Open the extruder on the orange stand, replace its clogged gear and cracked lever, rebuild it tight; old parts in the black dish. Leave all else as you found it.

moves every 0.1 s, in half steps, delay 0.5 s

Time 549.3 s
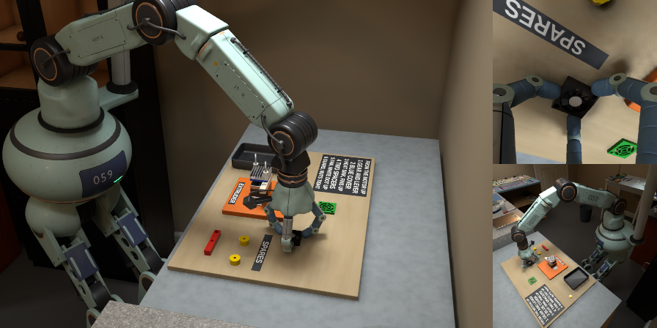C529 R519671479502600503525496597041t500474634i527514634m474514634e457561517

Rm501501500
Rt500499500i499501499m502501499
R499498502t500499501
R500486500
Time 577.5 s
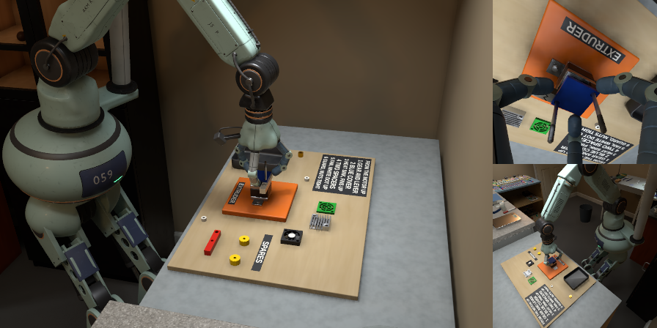C529 R503654517502600503526497597052t500466636i530517636m471517635e445530537

Rt500509496i484492491m516492491
hold
Rt500505498i483495492
R500498500
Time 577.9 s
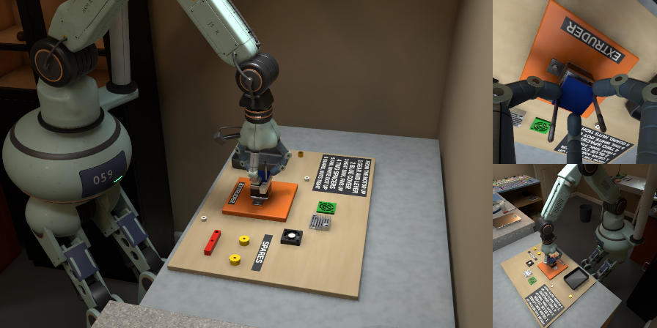C529 R503654517502600503526497597043t500473633i527515634m473515634e445530537

R500492500
R500484500m517495492
R500472500i483496492m517496492
R500464500t500504498
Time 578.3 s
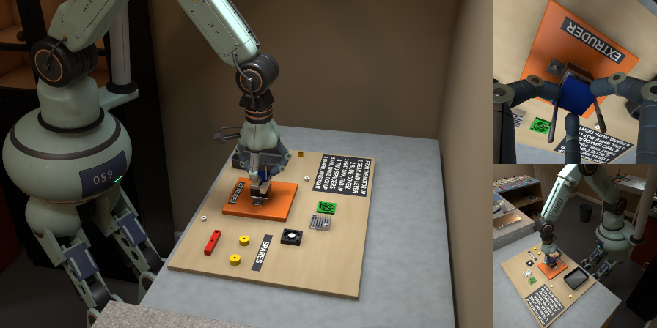C529 R503654517502600503526497597040t500475633i527512633m473512633e445530537

R500460500
R500458500
R500460500
R500466500
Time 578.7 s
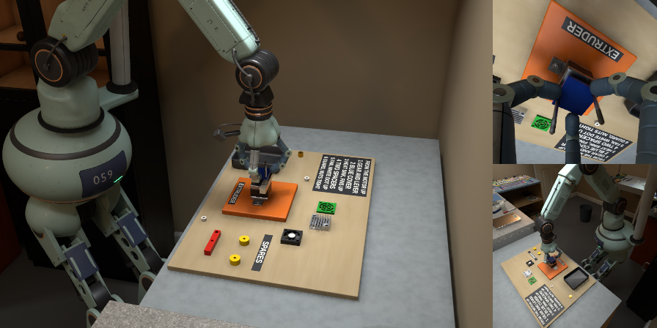C529 R503652517502600503526497597040t500475633i527512633m473512633e444529537

R500482500i482497491m517497492
hold
hold
R503488492
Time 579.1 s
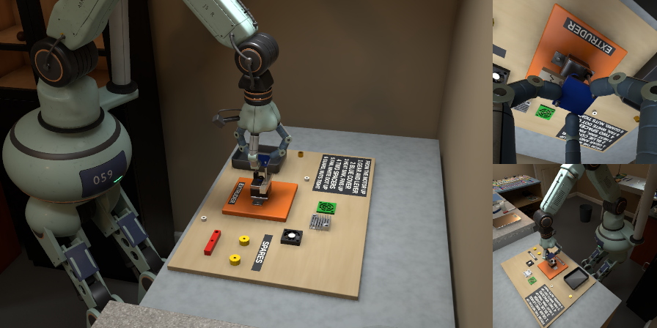C529 R503643517502600503526497597040t500475633i527512633m473512633e440525539

R504478479
R507482455m518497492
R514494433t500503499
R517512416
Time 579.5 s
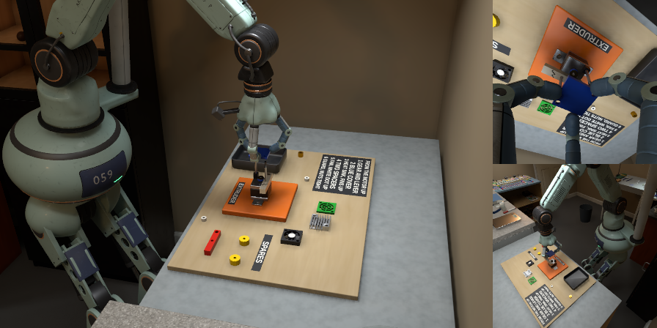C529 R503639517502600503526497597040t500475633i527512633m473512633e438523540

R519524406i482497491
R519534403
R517542406
R516548411
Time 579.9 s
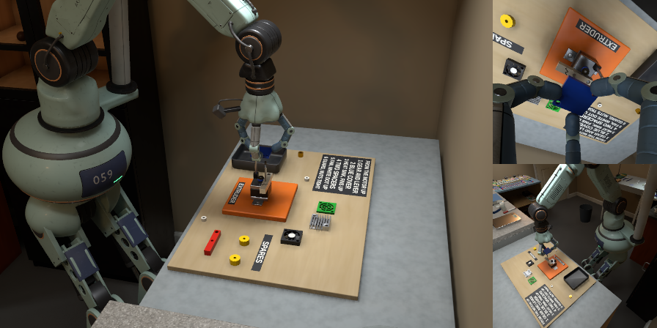C529 R504636510502600503526497597040t500475633i527512633m473512633e437524538

R517554414
R516562418t500502499m518498491
R514568426
R511568441
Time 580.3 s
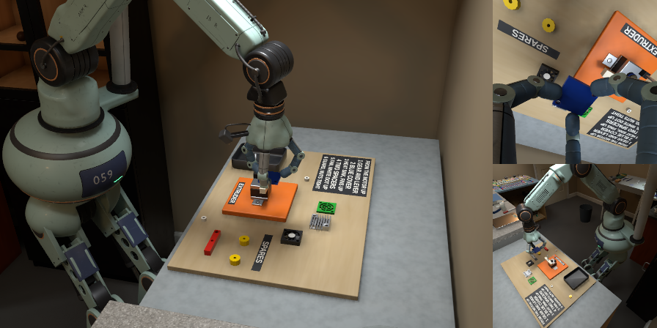C529 R508642489501600503525496597040t500475633i527512633m473512633e443533528

R508566458m519498491
R506554480i482498491
R503540492t500502500
R501528498t500501500
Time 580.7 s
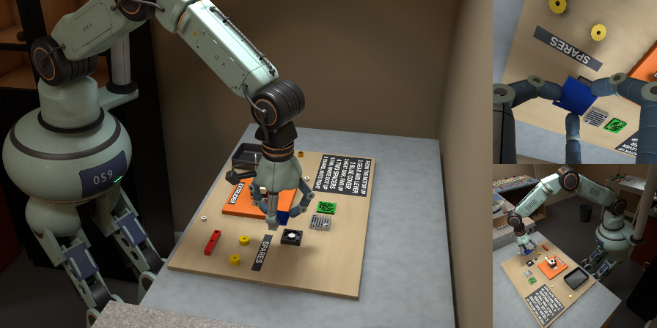C529 R511654470501600504525496597040t500475633i527512633m473512633e449549516

R500522500
R500510500
Ri481498491
hold
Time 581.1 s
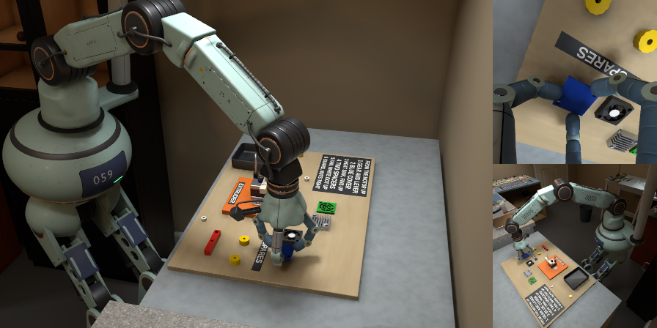C529 R513666463501600503525496597040t500475633i527512633m473512633e453563510

hold
Rt500501499i491498496m509498496
Rt500499500i499500500m501500500
R500500500t500498500i502501500m498501500
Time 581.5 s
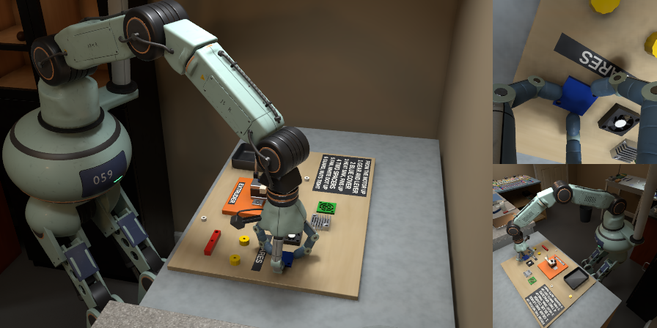C529 R513671462502600503525497597040t500476633i527513633m473513633e453566509

Rt500495501i504502501m496502501
Rt500493503i506504504m494504504
Rt500493502i503503502m497503502
Ri500502501m500502501
Ri499502500m501502500
Rt500498500
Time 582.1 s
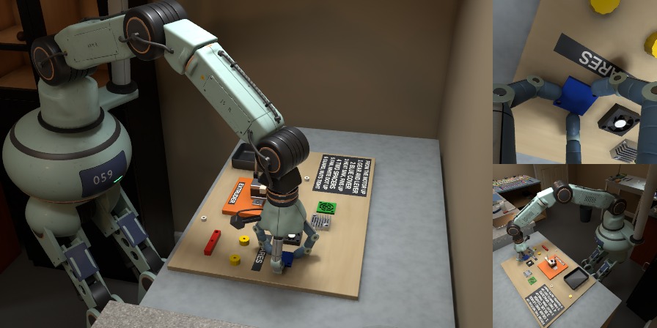C529 R513671462502600503525497597042t500474633i528513634m473513634e453566509

hold
R500496500
R500486500t500498501
R500474500t500500501
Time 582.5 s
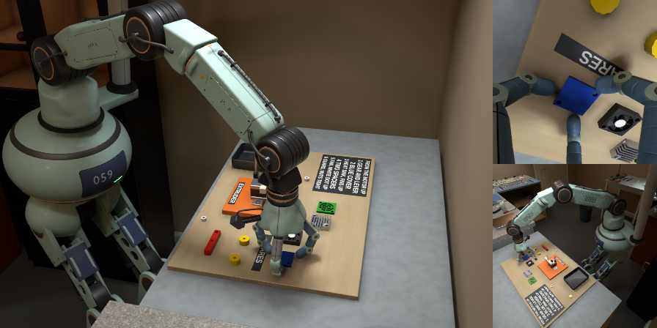C529 R513671462502600503525497597052t500467635i531516636m469516636e453566509

R500466500
R500466500
R500472500
R500482500
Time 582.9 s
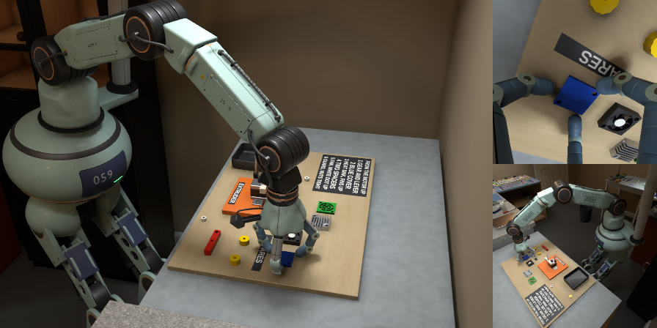C529 R513670462502600503525497597053t500465635i530517636m470517636e453566509

hold
hold
hold
Rt500498501i501501501m498501501
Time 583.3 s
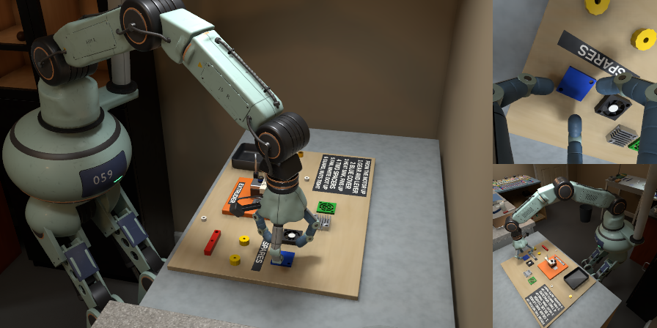C529 R513663462502600503525497597053t500466636i530517636m470517636e452562510

Rt500487508i510506508m489506508
Rt500470512i525515512m475515512
Rt500465509i531518509m469518509
Rt500470503i526515503m474515503
Rt500481499i518510499m482510499
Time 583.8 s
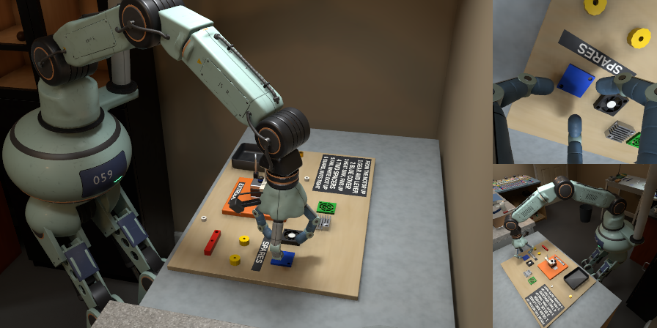C529 R513661462502600503525497597053t500465636i530517636m470517636e452560510

Rt500490498
hold
hold
hold
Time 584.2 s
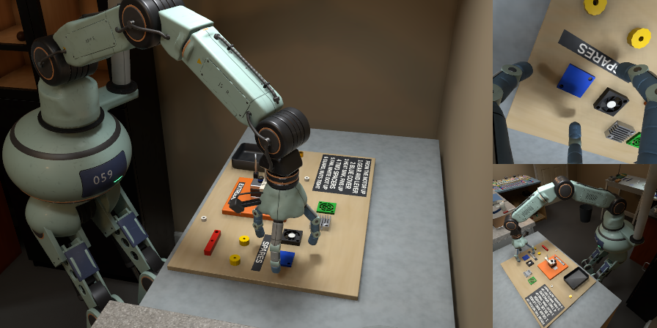C529 R513661462502600503525497597108t500437648i553531648m447531648e452560510

R499484502500506500500t500513500i490494500m511494500
R500468507500516500500
R498450522500530500500t500511500i491495499
R494440539499546502500t500506500i492495499m508495499
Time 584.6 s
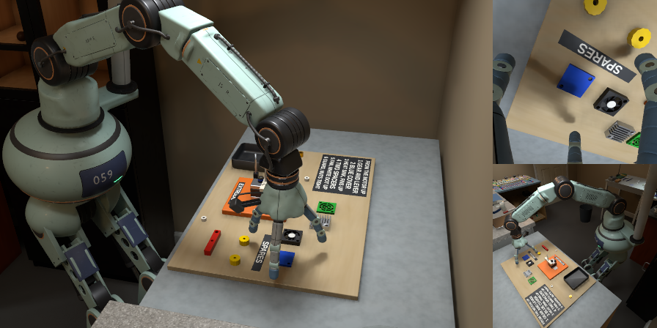C529 R513661462502600503525497597142t500418647i571541647m429541647e452560510

R490432560499564502500t500505500i491495500m509495500
R490434576501574503500t500505500i490494500m509495500
R487438589501584503500t500506500i490494500m510494500
R485446595501590503500t500507500i490494500m509494500
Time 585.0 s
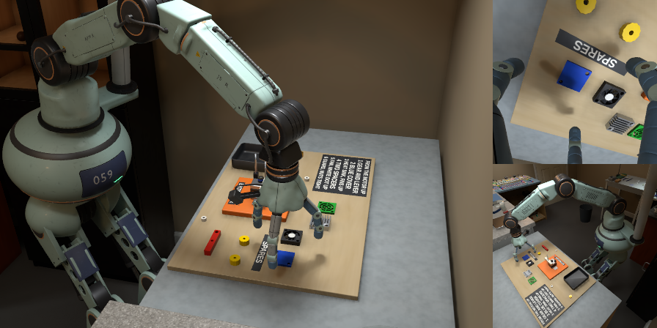C529 R513657464502600503534497594125t500430647i562535647m439535647e451558511

R486456597501588503500t500508500i490494500m510494500
R486466597501584503500t500508500i490494500m510494500
R486478590501576503500t500508500i490494500m510494500
R488492575502562501500t500508500i489494500m511494500
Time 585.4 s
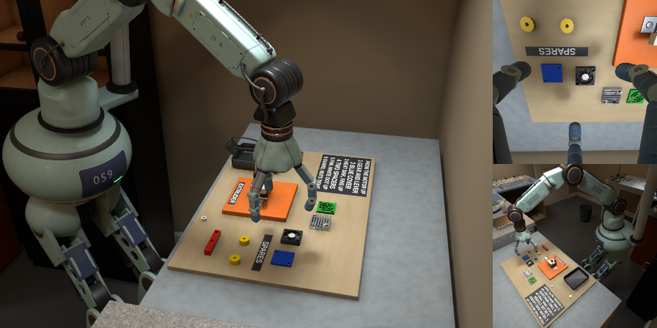C529 R511642478502600501575498566105t500437647i551529647m449530647e447543520

R494506551500544500500t500509500i489494500m511494500
R496516528500530500500t500511500i489494500m511494500
R498512511502516501500t500512500i495497500m505497500
Rt500513500i495497500m505497500
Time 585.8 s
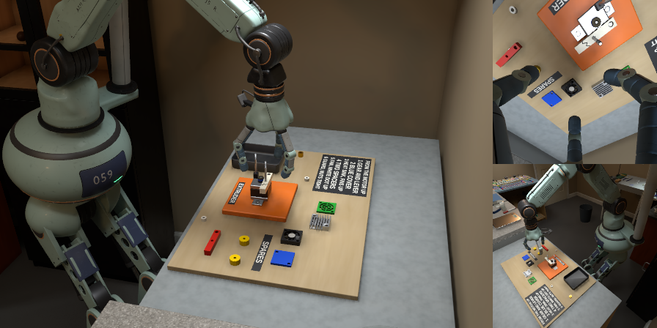C529 R507633499502600500600499506080t500447647i539522647m460522647e440528533

R500500500t500513500m504498500
Rt500503499i494497498m506497498
Rt500508497i487493495m514492495
R500502500t500503500i500501500m501500500
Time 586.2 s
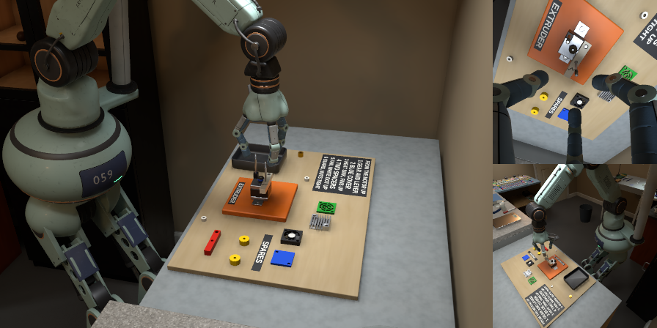C529 R506635509501600499597498475052t500459647i526515647m473515647e438524538

R500514500i504502502m496502502
R500526500m494504502
R500540500498500499500
R502550501
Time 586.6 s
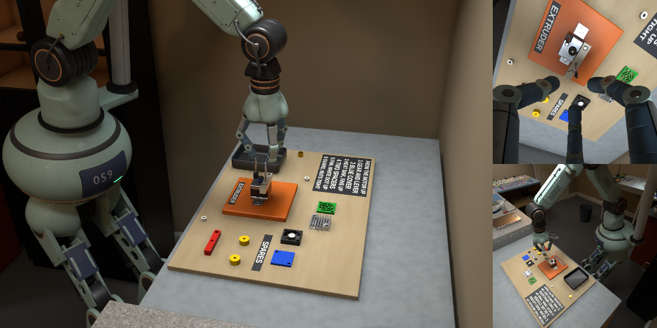C529 R506635509501600500597499475036t500470646i521512646m479512646e439525538

R502550501
R500546500
R500538500
R500528500
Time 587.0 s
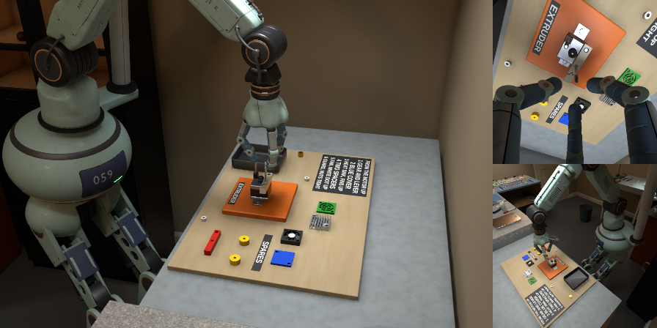C529 R506639509501600500597499475035t500474647i522513647m478513647e440526537

R499520502
R499516502
R500510500
hold
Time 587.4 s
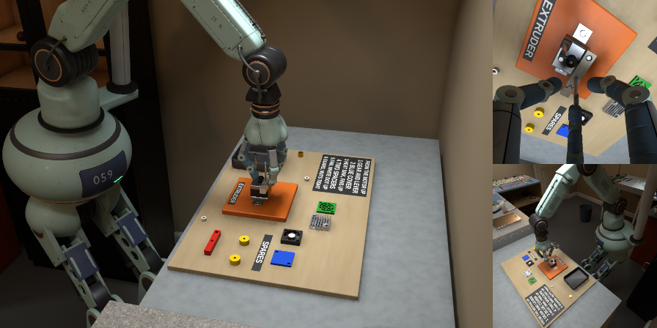C529 R506650509501600499597499475036t500474647i522513647m478513647e444530536

hold
hold
Rt500506500i495497500m504497500
hold
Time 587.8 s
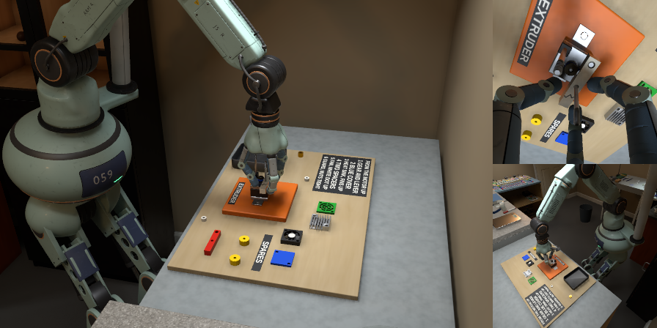C529 R506654509501600499597499475036t500474647i522513647m478513647e446533535

Rt500506500i495497500m504497500
Rt500506500i495497500m504497500
Rm504498500
Rt500503499i496498498m503498499
Rt500506496i492495495m507496496
Rt500510495i488492493m511493494
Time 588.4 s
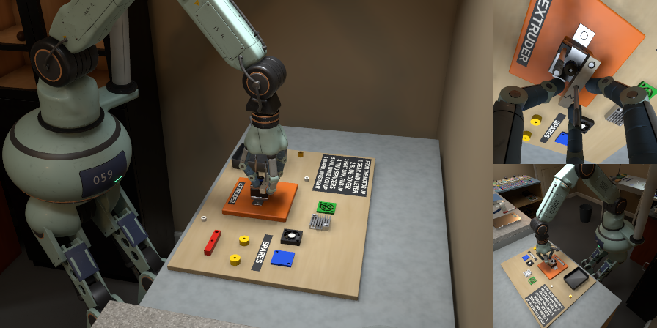C529 R506654509501600499597498475028t500478647i519511647m480511647e446533534

R500496500t500510495m510493494
R500490500t500510495i493493496m506493496
R500480500i494494496m505494497
R500470500
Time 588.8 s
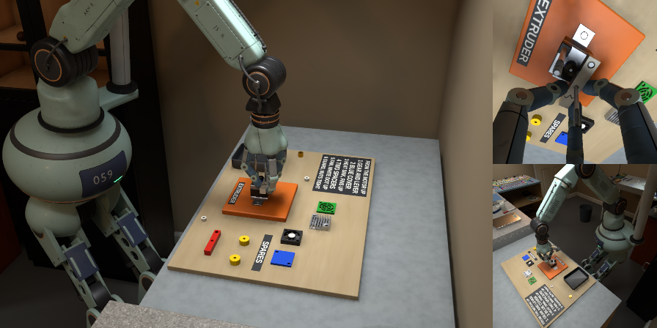C529 R506654509501600499597498475020t500482647i515509647m484510647e446533535

R500466500
R500462500
R500460500
R500460500
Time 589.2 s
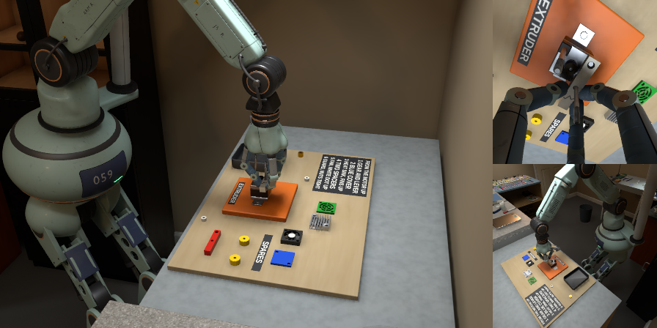C529 R506653509501600499597498475011t500483646i508508644m491508643e446532535

R500462500
R500466500
R501476498i496493496m505494496
R500488500
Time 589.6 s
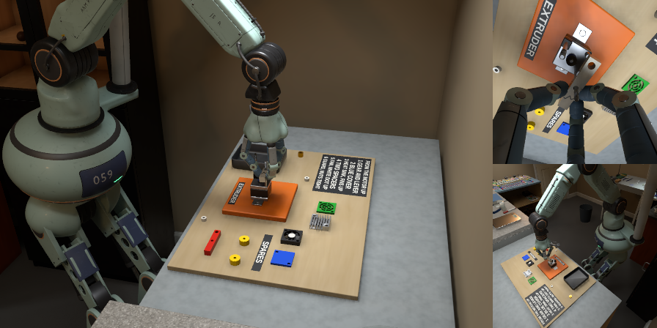C529 R506646509502600499597498475011t500483646i508508644m491508644e443529536

R500498500
hold
hold
R498490506499496502500
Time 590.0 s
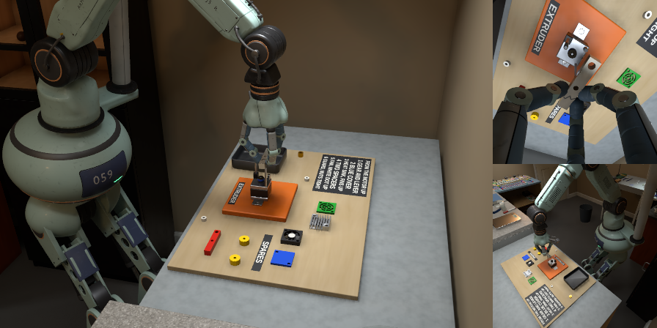C529 R506638509502600499597498475010t500483646i508508644m491508644e439525538

R498478515499494502500
R495478537499490502500
R493486560501486503500
R490498576500482504500i496492497m504494497
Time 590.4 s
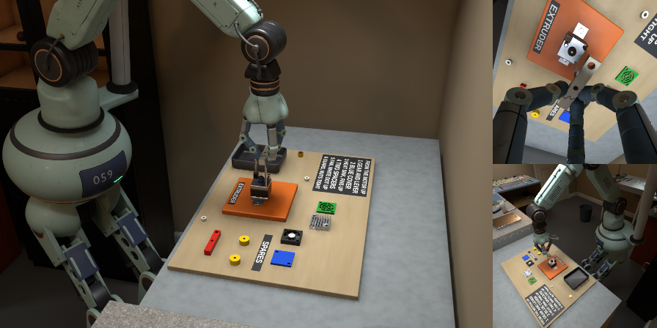C529 R506636509501600499597498475010t500483646i508508643m491508643e439525538

R488510587500480504500
R487520591501478506500i495494497
R488526590501478506500
R488534590501478506500
